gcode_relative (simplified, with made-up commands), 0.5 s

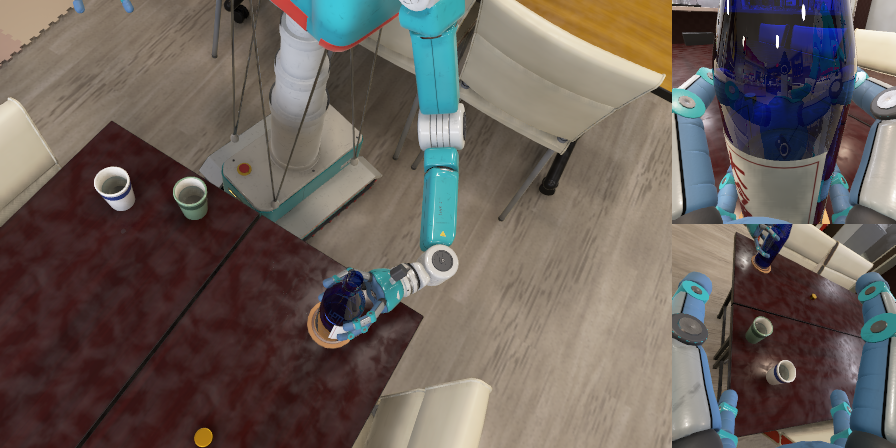R 393 -53 1072, 16 90 -41, 97 -23 -12, 126, tips 0 -73 123, 72 0 123, 0 72 123, -72 0 123. L 436 552 830, 95 -31 1, -22 -66 71, 100, tips 0 58 123, 55 0 124, 0 -55 123, -54 0 123. Camera 683 649 1737, -36 -22 -91, -72 69 12

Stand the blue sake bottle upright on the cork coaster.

T2 G91 G1 X0.0 Y0.0 Z0.0 A0.0 B0.0 C0.0 S126.1
T2 M100 (thumb) 0.0 16.4 0.0
T2 M100 (index) 20.4 0.0 -0.9
T2 M100 (middle) 0.0 -20.8 -0.8
T2 M100 (ring) -24.6 0.0 -0.8
